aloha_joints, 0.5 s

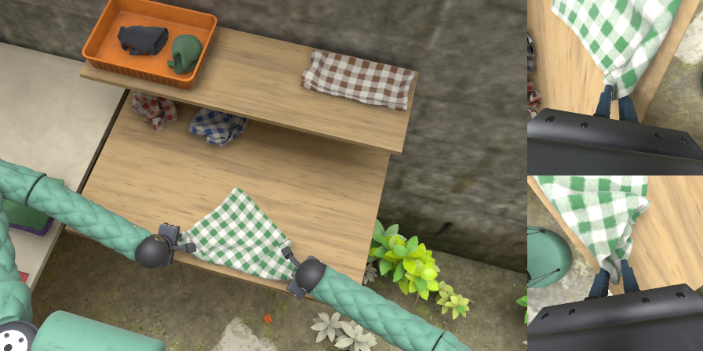R joints 87 72 -110 139 59 -62 3, 535 -274 39, 26 16 -95, 92 -34 19, 22. L joints 82 45 -111 140 33 -82 14, 550 106 29, 53 -3 -85, -85 0 -53, 14. Torso joints 648. Base. Camera -19 -317 1705, 45 12 -89, 28 -96 1
[1.437, 0.779, -1.939, 2.441, 0.575, -1.438, 0.250, 0.13, 1.519, 1.251, -1.921, 2.422, 1.031, -1.080, 0.051, 0.20, 0.648, 0.000, 0.000, 0.000]

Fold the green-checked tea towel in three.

[1.452, 0.801, -1.896, 2.456, 0.752, -1.430, 0.292, 0.19, 1.578, 1.269, -1.907, 2.440, 1.143, -1.160, -0.099, 0.30, 0.649, 0.000, 0.000, 0.000]
